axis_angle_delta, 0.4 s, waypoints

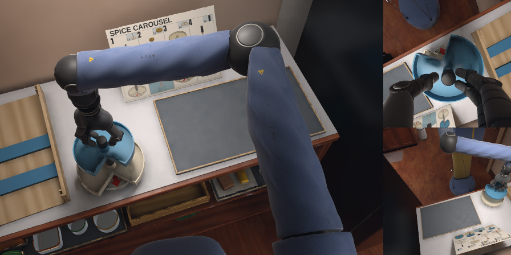R 725 186 226, 1 1 -100, 34 94 1, 36, tips 0 -30 177, 15 28 178, -15 29 178. Base. Camera 74 -7 1339, 50 -7 -86, -15 -99 0

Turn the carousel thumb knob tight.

position: 0.3 -0.1 0.0; rotation: 0.00 0.00 1.00 46.3; gripper: 3.7; thumb: 0.0 -0.1 0.0; index: 0.0 0.1 0.0; middle: 0.0 0.1 0.0
base: 0.0 0.0 0.0
